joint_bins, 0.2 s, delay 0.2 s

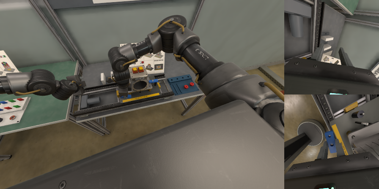R joints 93 5 -108 98 -70 0 -69, 470 -32 195, 0 4 -100, 95 -32 -1, 24. L joints 97 35 -122 113 -37 -50 56, 630 210 252, 76 -8 -64, 64 -7 77, 50. Torso joints 838. Base. Camera 116 -23 740, 51 -18 -84, -34 -94 0

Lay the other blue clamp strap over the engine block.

129 121 120 100 130 141 96 3 128 128 128 128 128 128 128 116 128 128 128 128
